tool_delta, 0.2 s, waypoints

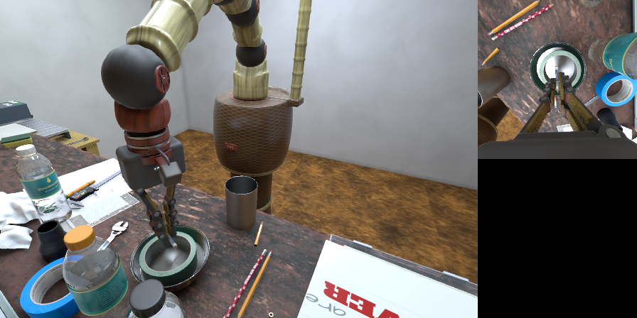R -139 328 333, -1 100 1, -78 0 -63, 6. Camera 1321, 0 47 88, 100 0 0

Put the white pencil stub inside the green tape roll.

R512506509499501499494
